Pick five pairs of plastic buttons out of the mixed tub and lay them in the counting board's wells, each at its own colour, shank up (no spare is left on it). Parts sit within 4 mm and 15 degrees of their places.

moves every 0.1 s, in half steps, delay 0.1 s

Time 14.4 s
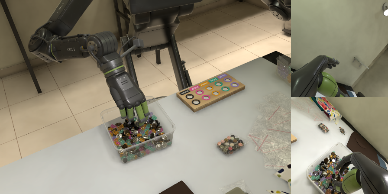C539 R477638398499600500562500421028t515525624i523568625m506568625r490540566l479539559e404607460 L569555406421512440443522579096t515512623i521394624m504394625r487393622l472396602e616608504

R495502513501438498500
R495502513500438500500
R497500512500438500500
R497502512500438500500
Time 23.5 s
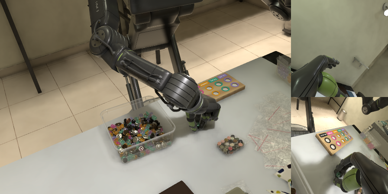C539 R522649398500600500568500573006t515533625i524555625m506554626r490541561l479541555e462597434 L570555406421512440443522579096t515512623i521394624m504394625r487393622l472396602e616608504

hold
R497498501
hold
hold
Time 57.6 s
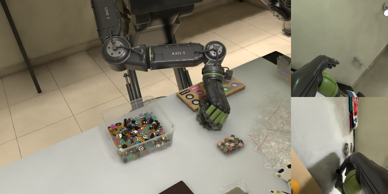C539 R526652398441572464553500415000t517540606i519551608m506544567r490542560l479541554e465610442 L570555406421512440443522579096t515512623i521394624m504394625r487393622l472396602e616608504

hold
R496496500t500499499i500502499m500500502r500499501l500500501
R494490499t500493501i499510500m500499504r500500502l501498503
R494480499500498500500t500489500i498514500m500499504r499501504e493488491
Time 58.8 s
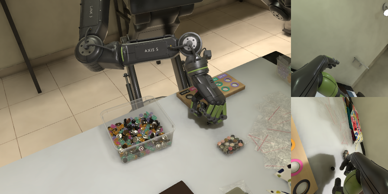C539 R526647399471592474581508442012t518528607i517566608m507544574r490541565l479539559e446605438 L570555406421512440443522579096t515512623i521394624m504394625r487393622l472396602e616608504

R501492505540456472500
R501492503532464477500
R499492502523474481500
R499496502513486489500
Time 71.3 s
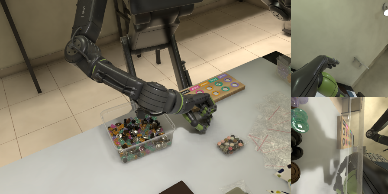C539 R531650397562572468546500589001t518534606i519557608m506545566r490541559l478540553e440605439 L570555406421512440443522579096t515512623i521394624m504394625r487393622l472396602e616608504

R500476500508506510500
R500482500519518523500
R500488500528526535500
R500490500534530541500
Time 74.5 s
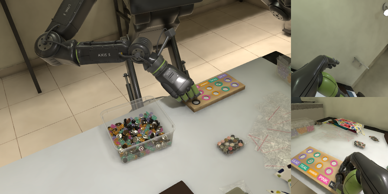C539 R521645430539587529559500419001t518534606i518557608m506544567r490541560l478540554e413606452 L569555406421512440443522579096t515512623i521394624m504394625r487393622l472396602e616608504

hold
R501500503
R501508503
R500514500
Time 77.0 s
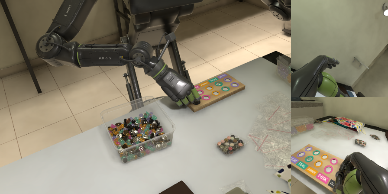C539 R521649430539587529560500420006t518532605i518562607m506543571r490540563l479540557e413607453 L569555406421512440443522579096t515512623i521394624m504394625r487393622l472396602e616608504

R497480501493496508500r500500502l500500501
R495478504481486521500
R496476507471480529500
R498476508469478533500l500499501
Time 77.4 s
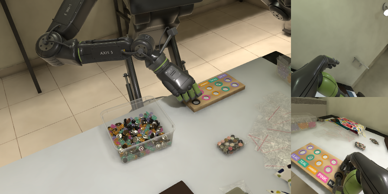C539 R520645430528593523565499424010t518529606i518564608m506544574r490540566l478540559e414605450 L569555406421512440443522579096t515512623i521394624m504394625r487393622l472396602e616608504

R495476509469478533500
R495476509469478533500
R496480507476482525500
R498490503488492512500
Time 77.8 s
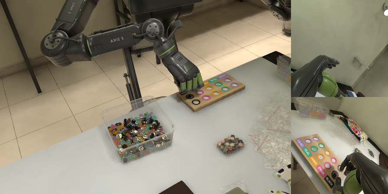C539 R519641430505600505575499434010t518529606i518564608m506544574r490540566l478539559e422602443 L570555406421512440443522579096t515512623i521394624m504394625r487393622l472396602e616608504

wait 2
R499498502500500500500
hold
Rt500499501i500501502m500500501
Rt500493509i499509511m499501510
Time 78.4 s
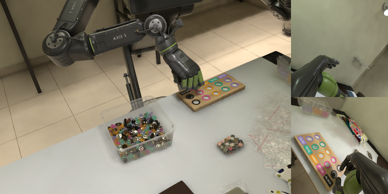C539 R519640431500600500578500437010t518529606i518565608m506544574r490540566l478539559e424601441 L570555406421512440443522579096t515512623i521394624m504394625r487393622l472396602e616608504

Rt501482517i501524517m498509532
Rt500470516i504534513m499537547
Rt498468507i504527505m501559537
Ri505512500m502544517
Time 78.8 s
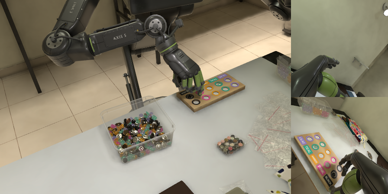C539 R519640431500600500578500437047t518510624i518591625m505555609r490540566l478539559e424601441 L570555406421512440443522579096t515512623i521394624m504394625r487393622l472396602e616608504

Rt498489498i504505499m501526502
Rm500510499
Ri501503499m500506499
R495494492495500497500t499512501i500488500m500489499
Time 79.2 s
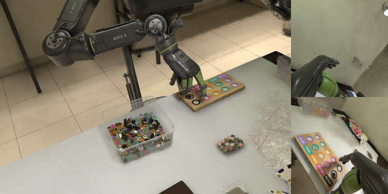C539 R519640431500600500578500437096t516488623i524604625m506605625r490540566l478539559e424601441 L570555406421512440443522579096t515512623i521394624m504394625r487393622l472396602e616608504

R485488477487504490500t499515501m500488500
R472478458480508483500t500514501i500489500m500488500
R459468436471510478500t500512500i500489500m500488500
R448464423472512481500t500512500i500487500m500488500
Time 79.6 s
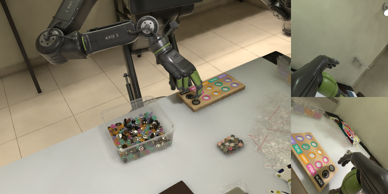C539 R516637425506599491575490435075t515502624i524592625m506593625r490540566l478539559e418600444 L570555406421512440443522579096t515512623i521394624m504394625r487393622l472396602e616608504

R443462420478514487500t500512500i500489500m500488500e443466522
R438466420485514494500t500511500i500488500m500488500
R436472420491514499500t500509500i500489500m500488500
R431480424499514502500t500508500i500495500m500495500
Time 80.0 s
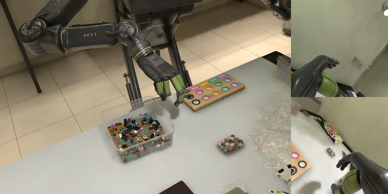C539 R502629405514595473566471431041t515518625i524574626m506575625r490540566l478539559e405593449 L569555406421512440443522579096t515512623i521394624m504394625r487393622l472396602e616608504

R423488422506514506500t500503500i500496500m500495500
R419496425517512510500t500503500i500498500
R417498428532512512500t500505499i500496499m500496499r500500499
R425498438537512512500t500501500i500499500m501500500r499500500
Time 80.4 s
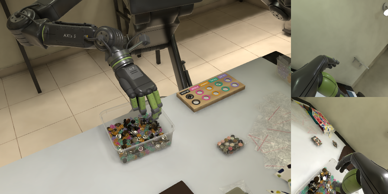C539 R485628388506598480561481423029t515524625i524569625m506569625r490540566l478539559e399586451 L569555406421512440443522579096t515512623i521394624m504394625r487393622l472396602e616608504

R446498457530508508500t499500500
R468498476520504505500t500499500m500501500
hold
R497496501
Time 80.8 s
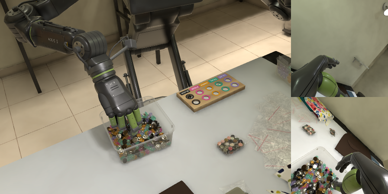C539 R474628380500600500557500418028t515525624i524568626m507569625r490540566l478539559e400581448 L569555406421512440443522579096t515512623i521394624m504394625r487393622l472396602e616608504

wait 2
R501498503
R500498504500498500500
R500504512500490500500
R501512522500478500500
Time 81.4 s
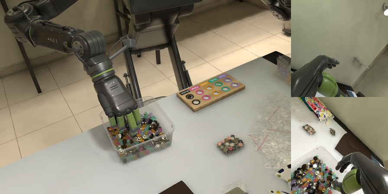C539 R474628381500600500558500419028t515525624i524568626m506569625r490540566l478539559e400581448 L569555406421512440443522579096t515512623i521394624m504394625r487393622l472396602e616608504

R499522537500462500500
R498530547501450498500
R497534552501444498500e484498516
R499532548501446498500
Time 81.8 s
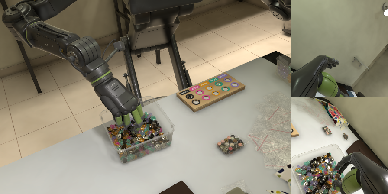C539 R474634389500600500580500440028t515525624i524568626m506569625r490540566l478539559e397581451 L569555406421512440443522579096t515512623i521394624m504394625r487393622l472396602e616608504

R500524539500456500500
R500516528500470500500
R499506513500484500500
hold
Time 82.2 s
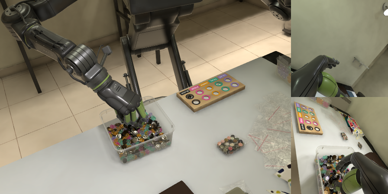C539 R474639396500600500594500465028t515525624i524568626m506569625r490540566l478539559e396582452 L569555406421512440443522579096t515512623i521394624m504394625r487393622l472396602e616608504

hold
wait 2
R501498503
R503498502
hold
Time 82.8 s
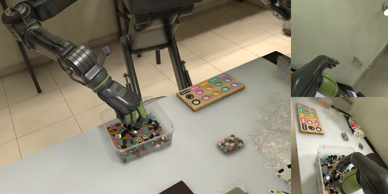C539 R474639396500600500594500466028t515525624i524568626m506569625r490540566l478539559e396582452 L569555406421512440443522579096t515512623i521394624m504394625r487393622l472396602e616608504

hold
R499498502
hold
R499502502t500505500i500495500m500496500
R497512501
R497518501i500494500m500496500
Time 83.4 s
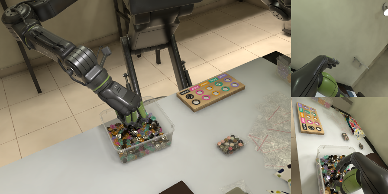C539 R474640396500600500594500466023t515528624i524565626m506567625r490540566l478539559e396582452 L569555406421512440443522579096t515512623i521394624m504394625r487393622l472396602e616608504

R499518502t500504500i500494500m500496500
R501516503i500494500m500496500
R501514503t500504500i500494499m500496500
R499508502t500501500i500496499m500496500
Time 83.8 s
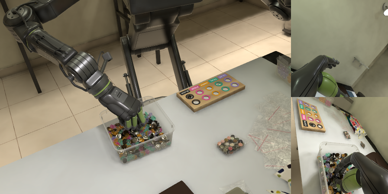C539 R474644396500600500594500466013t515532624i524559626m506561625r490540566l478539559e397584453 L569555406421512440443522579096t515512623i521394624m504394625r487393622l472396602e616608504

R499506502t500499500i500499500m500496501
Rt501502500i499498500m500501501
Rt501505498i499498499m500500499r500500499l501500499
Rt501508498i499496499m500499499r500500497l501500497
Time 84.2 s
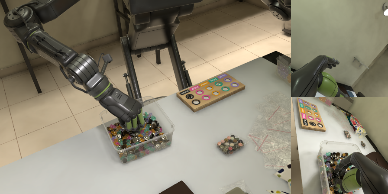C539 R473645396500600500594500466010t515532624i524557626m506558625r490540566l478539559e397584452 L569555406421512440443522579096t515512623i521394624m504394625r487393622l472396602e616608504

hold
R501494503t500504499r500500497l501500497
R501486503r500500497
R499476502t500502499i500498499m500499499l501501498
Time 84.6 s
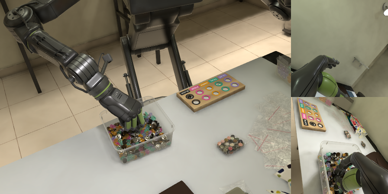C539 R473645396500600500594500466002t516539623i523554625m506557624r490540562l479539556e397584453 L569555406421512440443522579096t515512623i521394624m504394625r487393622l472396602e616608504

R499468502t500502500r500501497l500501498
R499464502m500499500l500501498
R501462503r500501498
R502470501r500501498l500501499
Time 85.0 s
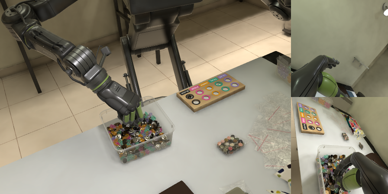C539 R473638396500600500594500466000t515540623i523553624m506556624r490541559l479540553e396582453 L569555406421512440443522579096t515512623i521394624m504394625r487393622l472396602e616608504

R502486501t501502500i500498500m500499500l500501499
Rr500501499
Ri499497499
R499498502t500503499i499497499m500499500
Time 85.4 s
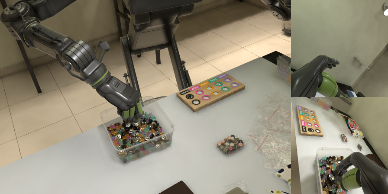C539 R473636396500600500594500466000t516540623i524553625m506555624r490542558l478541552e396581453 L569555406421512440443522579096t515512623i521394624m504394625r487393622l472396602e616608504

hold
Rt501503499m500499500
hold
hold
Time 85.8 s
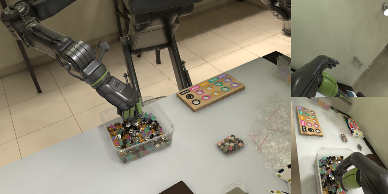C539 R473636396500600500594500466000t515540623i523552625m506554624r490542558l478541552e396581453 L569555406421512440443522579096t515512623i521394624m504394625r487393622l472396602e616608504

Rt501503499
hold
Ri499497499
hold
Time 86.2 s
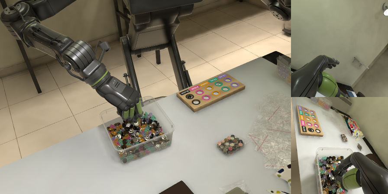C539 R473636396500600500594500466000t515541623i523552625m506554624r490542558l478541552e395581453 L569555406421512440443522579096t515512623i521394624m504394625r487393622l472396602e616608504

R502494501t501502500
R505486499
R508476495t501501500i500498499r500500501
R511466493t501502499l501499501
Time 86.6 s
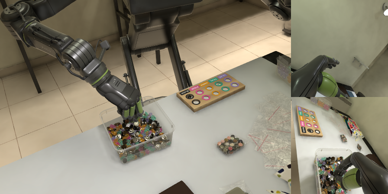C539 R474634396500600500594500466000t515540623i523552625m506554624r490542558l478541552e396581452 L569555406421512440443522579096t515512623i521394624m504394625r487393622l472396602e616608504

R514462492r500500501
R511466493i500498500r500500501
R508476495t501501500l500500501
R504488498r500500501
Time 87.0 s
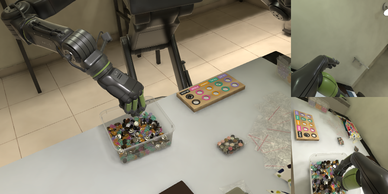C539 R476627394500600500594500466000t516541623i523552625m506554624r490542559l479540553e398580450 L569555406421512440443522579096t515512623i521394624m504394625r487393622l472396602e616608504

Rt499500500l500500501
Rt499497501i500500501m500501501r500499503l500499503
R501498503t499501501i500499500m500497501r500498506l500499506
Rt500502501
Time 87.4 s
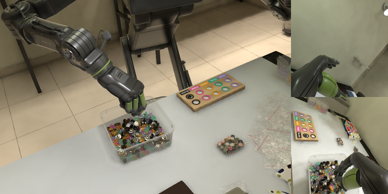C539 R477626393500600500594500466000t515539624i524552626m506554625r490541561l478540556e398579449 L569555406421512440443522579096t515512623i521394624m504394625r487393622l472396602e616608504

Rt500504500m500496500r500500503
Rt501503499i500498499m500499499l501500500
Rt501504498m500499499r500501498l501500498
Rm500499499r500500497
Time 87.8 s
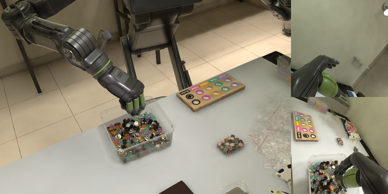C539 R477627393500600500594500466000t515541624i524550625m506552625r490540566l479539560e398579449 L569555406421512440443522579096t515512623i521394624m504394625r487393622l472396602e616608504

Rr500500497l500500497
Rr500500497
Rl500500498
Rr499501499l500501498
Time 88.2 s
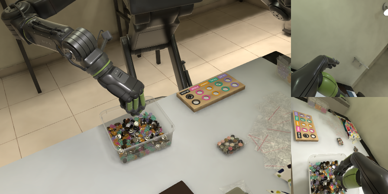C539 R477627393500600500594500466000t515542624i524550625m506552625r490540562l479539556e398579449 L569555406421512440443522579096t515512623i521394624m504394625r487393622l472396602e616608504

hold
hold
hold
hold
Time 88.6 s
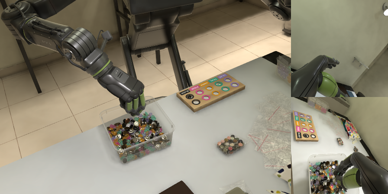C539 R477627393500600500594500466000t515542624i524550625m506552625r490541561l478540555e398579449 L569555406421512440443522579096t515512623i521394624m504394625r487393622l472396602e616608504

R492508502500510500500
R482524503500524500500t500498500i500503500m500504500r500500501l501499501
R469542505500540500500t500489501i501511501m500512501r500500502l500500502
R461552507500548500500t500484501i501515501m500516501l500500503
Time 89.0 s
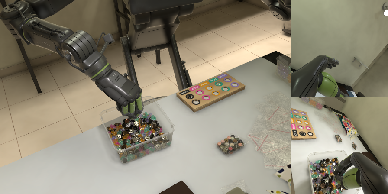C539 R475629393500600500591500458000t515541624i524551625m506552625r490541561l479540555e396580451 L569555406421512440443522579096t515512623i521394624m504394625r487393622l472396602e616608504

R465544507498542499500i500514500r500500502e478496526
R476530505498530499500i499508500m500506500r500500502
R489512503r500500502l500500501
hold
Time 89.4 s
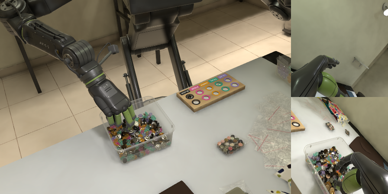C539 R467639394501600500574500432027t515526625i524568626m506568626r490541564l478540558e391579457 L569555406421512440443522579096t515512623i521394624m504394625r487393622l472396602e616608504

R500498500499500502500r500499501
Rr500499501l501499501
hold
R501498503t500506500i500494500m500494500
R499506502
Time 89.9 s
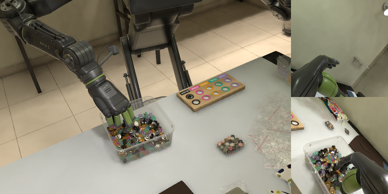C539 R467639394500600500573500432028t515525625i524568626m506568626r490540566l479539559e391579457 L569555406421512440443522579096t515512623i521394624m504394625r487393622l472396602e616608504

R499516502t500506500i500493500m500494500
R500520500t500505500i500493500m500494500
R502518501t500505500i500493500m500494500
R499514502t500505500i500493500m500494500
